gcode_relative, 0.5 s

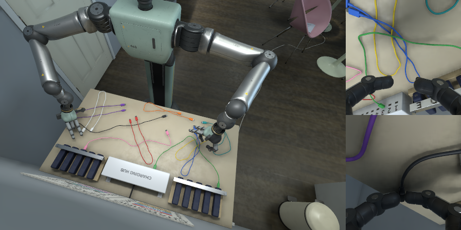R 545 -388 12, 40 -16 -90, 49 87 7, 4, tips 0 -13 130, 23 97 134, 0 9 131, -23 94 136. L 464 440 138, 20 -15 -97, 63 78 1, 25, tips 0 23 129, 23 -103 129, 0 -20 131, -23 -103 129. Base. Camera 768 305 966, -46 -8 -89, -26 96 5

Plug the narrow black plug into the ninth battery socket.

T1 G91 G1 X7.8 Y3.5 Z-0.3 A0.0 B0.0 C0.0 S25.2
T1 M100 (thumb) 0.0 -10.7 -0.1
T1 M100 (index) 0.0 0.6 -1.5
T1 M100 (middle) 0.0 12.1 -0.4
T1 M100 (ring) 0.0 4.9 -3.2
T2 G91 G1 X0.0 Y0.0 Z0.0 A0.0 B0.0 C0.0 S25.3
